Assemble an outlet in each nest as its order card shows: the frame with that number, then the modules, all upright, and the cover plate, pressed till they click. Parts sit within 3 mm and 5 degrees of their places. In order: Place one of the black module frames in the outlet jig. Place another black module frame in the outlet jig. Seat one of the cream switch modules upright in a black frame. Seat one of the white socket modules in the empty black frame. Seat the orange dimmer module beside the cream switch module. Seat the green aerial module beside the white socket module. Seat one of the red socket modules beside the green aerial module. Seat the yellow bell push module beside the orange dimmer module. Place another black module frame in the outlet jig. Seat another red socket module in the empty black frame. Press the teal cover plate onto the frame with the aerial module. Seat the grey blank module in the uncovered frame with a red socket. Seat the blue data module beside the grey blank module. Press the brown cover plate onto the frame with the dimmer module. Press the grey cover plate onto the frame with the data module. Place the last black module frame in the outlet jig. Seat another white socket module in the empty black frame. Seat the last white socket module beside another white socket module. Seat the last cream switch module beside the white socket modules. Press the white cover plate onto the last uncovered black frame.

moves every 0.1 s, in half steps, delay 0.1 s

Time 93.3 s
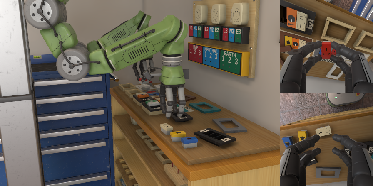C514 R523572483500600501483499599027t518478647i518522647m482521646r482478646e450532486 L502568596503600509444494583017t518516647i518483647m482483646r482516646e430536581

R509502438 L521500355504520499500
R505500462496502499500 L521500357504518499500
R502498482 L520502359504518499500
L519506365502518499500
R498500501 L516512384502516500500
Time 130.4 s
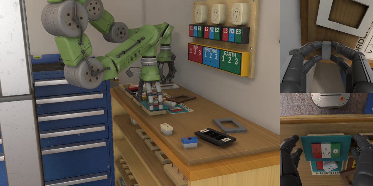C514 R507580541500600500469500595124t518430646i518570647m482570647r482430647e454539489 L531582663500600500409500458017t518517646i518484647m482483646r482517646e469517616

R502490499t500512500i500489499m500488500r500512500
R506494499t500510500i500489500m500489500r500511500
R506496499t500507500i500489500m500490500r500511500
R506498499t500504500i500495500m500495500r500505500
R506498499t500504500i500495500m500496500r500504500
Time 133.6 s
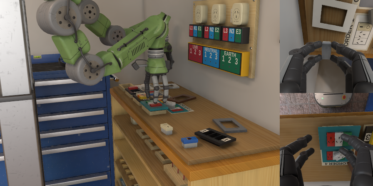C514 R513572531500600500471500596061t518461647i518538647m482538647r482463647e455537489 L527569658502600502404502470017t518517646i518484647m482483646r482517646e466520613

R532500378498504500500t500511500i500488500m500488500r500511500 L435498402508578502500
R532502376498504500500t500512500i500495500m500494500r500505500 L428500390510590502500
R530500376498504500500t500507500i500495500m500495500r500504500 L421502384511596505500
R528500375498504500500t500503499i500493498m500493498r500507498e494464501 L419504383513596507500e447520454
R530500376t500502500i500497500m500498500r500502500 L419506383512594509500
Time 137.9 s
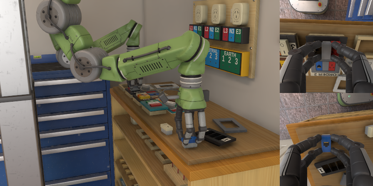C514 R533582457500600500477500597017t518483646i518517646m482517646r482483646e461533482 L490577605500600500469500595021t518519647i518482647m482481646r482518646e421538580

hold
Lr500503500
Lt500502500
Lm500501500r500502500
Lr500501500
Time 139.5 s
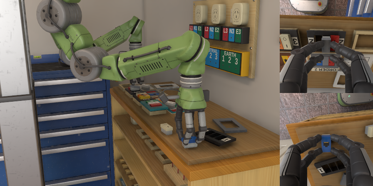C514 R533582457500600500477500597017t518483646i518517646m482517646r482483646e461532482 L493573606500600500470500595010t518514646i518488646m482487646r482515646e424536581

L507500504t500496500i500504500m500504500
L503502503t500496500i500504500m500504500r500496500
L500504500t500496500i500504500m500504500r500496500
L498508500t500496500i500504500m500504500
L498512500500500498500t500496500m500504500r500496500
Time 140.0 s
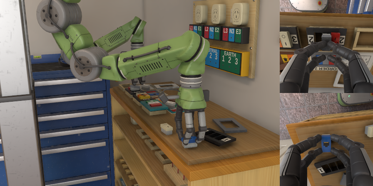C514 R533582457500600500477500597017t518483646i518517646m482517646r482483646e461532482 L494574606500600500470500595000t518508646i518494646m482492646r482509646e426536582

L498520500t500496500r500496500
L496528499r500496500
L494532499t500497499i500504499m500504499r500497499
L492538498t500493497i500509496m500510496r500492496
L494534501t500490496i500514494m500515493r500487494
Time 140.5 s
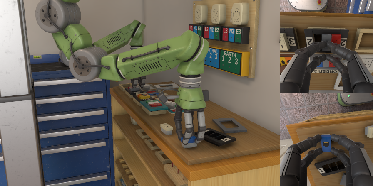C514 R532582456500600500477500597017t518483646i518517646m482517646r482483646e461532482 L494577606501600501470500595000t518506646i518494646m482494647r482507647e425538581

L494538501t500490496r500487494
R503500503498500500500 Li500514494
hold
hold
R503490505 L494510499t500491497i500513495m500512493r500488494
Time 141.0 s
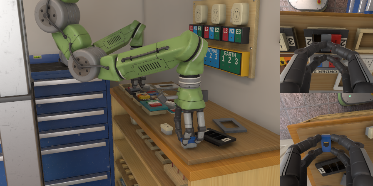C514 R532582456500600500477500597017t518483646i518517646m482517646r482483646e461532482 L494578606500600501470499595000t519506645i518495645m482496647r482507646e426538581

R503478505 L498486501t500504501i500500499m500499498r500501498
R503460503 L498476508499496498500t500527503i500474503m500474502r500525502
R500446502 L499470514500488498500t500539501i500457501m500457501r500541501
R494444509502494500500 L492466523500478498500t500537500i500459501m500459501r500539501
R490452522502484500500 L491464537500470498500
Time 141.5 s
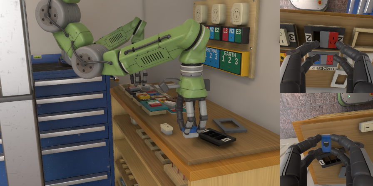C514 R533573457500600499477501597017t518483646i518517646m482517646r482483646e462530482 L495573608499600500464500593052t518536648i518468648m482468649r482533648e426537582

R487470546502470499500 L493476552500458500500
R482486572502454499500 L495490563500450500500m500496499
R473496601502436499500 L497496569500446500500
R466500621503422497500 L495498571500444500500
R461500635505414497500 L493500570500444500500i500499500
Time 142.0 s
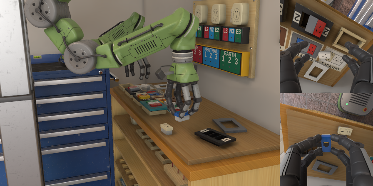C514 R528568476501600501439500579017t518483646i518517646m482517646r482483646e456527485 L493569624500600500428500570082t518549647i518451647m482451647r482549647e431534586

R458500638505410497500 L492500568500444500500
R456500637505408495500 L494498566502444500500
R456502637506408493500 L494496565502446500500
R456502639506408493500 L495498554502454500500
R456500639504408493500 L496500542502464499500
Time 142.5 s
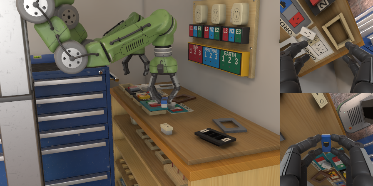C514 R517568513503600505400502508017t518483646i518517646m482517646r482483646e446526484 L492569642500600499403500525083t518549647i518450647m482450647r482549647e438534594

R456500639504408491500 L497498528502476499500
R456500637504408491500t500509497m500487494 L496498517500486500500
R454500637504410491500 L497498505500494500500
R454498639504410491500
R456498639505408489500 L499498498
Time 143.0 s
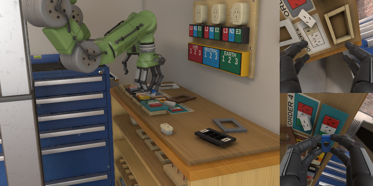C514 R506568550505599509429510430017t518483646i518516646m482516646r482483646e453527487 L492569648500600500400500509083t518549647i518450647m482450647r482549647e440534598

R458500638503408488500
R458502636503410488500
R461506633503414486500
R466512613503426488500
R472516590502442490500
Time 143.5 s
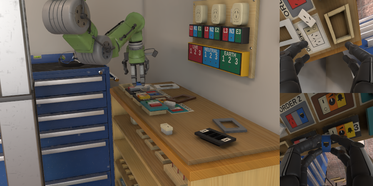C514 R495569586506599514504513401017t518483646i518516646m482516646r482483646e461524507 L492569648500600500400500509083t518549647i518450647m482450647r482549647e440534598

R481514559504460493500
R489510534503476495500
R497504514502490499500
hold
R500500498502500500500
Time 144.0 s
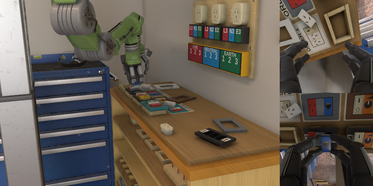C514 R491572599507599516530513406017t518483646i518516646m482516646r482483646e462523517 L491569648500600500400500509083t518549647i518450647m482450647r482549647e440534598

hold
hold
hold
R499498496
L499496496
hold
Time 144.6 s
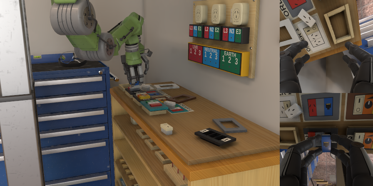C514 R492572598507598516530514406017t518483646i518516646m482516646r482483646e462523516 L491569648500600500400500509083t518549647i518450647m482450647r482549647e440534598

hold
hold
R499506496
R499514496501498502500
R500516498m500488496
R502512500
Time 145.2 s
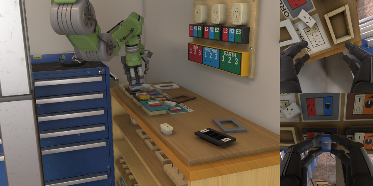C514 R492574598506598517531514406017t518483646i518516646m482516646r482483646e462524516 L492569648500600500400500509083t518549647i518450647m482450647r482549647e440534598

R500508500
R499506498
R496504493
R494502490498500500500
R497500497489500503500
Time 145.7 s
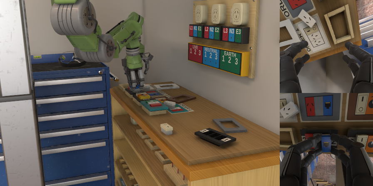C514 R492577598505598517531514406017t518483646i518517646m482517646r482483646e462524515 L492569648500600500400500509083t518549647i518450647m482450647r482549647e440534598

R501502502477500509500
R503504505473500510500
R502502507477500509500
R501500502
R500500498500500500500t500507498i500490497m500491497r500510497
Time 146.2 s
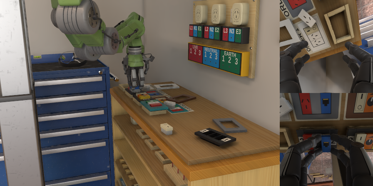C514 R492577599499600500531500405017t518483646i518516646m482516646r482483646e466518526 L492569648500600500400500509083t518549647i518450647m482450647r482549647e440534598

Rt500502499i500497499m500497499r500503499
Rt500499500i500501500m500501500r500499500
Rt500499500i500501500m500501500r500499500
Rt500498500i500502500m500502500r500498500
Rt500498500i500502500m500502500r500498500
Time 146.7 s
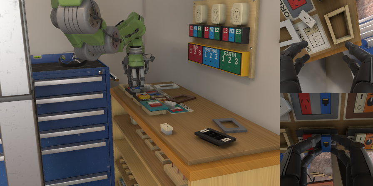C514 R492577599499600500530500405020t518481647i518518647m482518646r482481646e466518527 L491569648500600500400500509083t518549647i518450647m482450647r482549647e440534598

Ri500502500m500502500
Rt500497500
R499498498
hold
hold
